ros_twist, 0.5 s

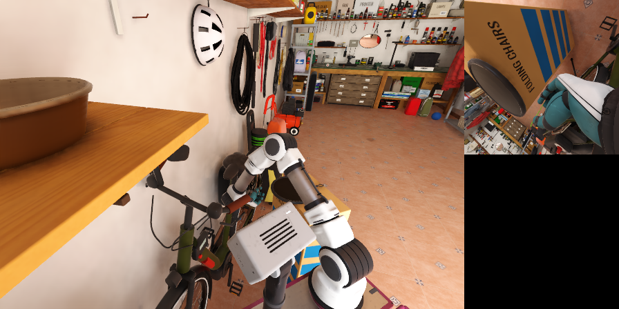R 831 -163 894, 41 -89 18, -8 -23 -97, 28, tips 15 25 124, 21 69 125, 4 69 125, -12 69 122. Camera 22 412 1666, 79 -39 -48, -45 -89 -1

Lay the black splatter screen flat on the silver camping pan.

twist: {linear: {x: -0.067, y: 0.083, z: 0.003}, angular: {x: -0.08, y: -0.26, z: -0.83}}
gripper: {position: 0.029}
thumb: {thumb_x: 0.000, thumb_y: 0.000, thumb_z: 0.000}
index: {index_x: 0.000, index_y: 0.000, index_z: 0.000}
middle: {middle_x: 0.000, middle_y: 0.000, middle_z: 0.000}
ring: {ring_x: 0.000, ring_y: 0.000, ring_z: 0.000}
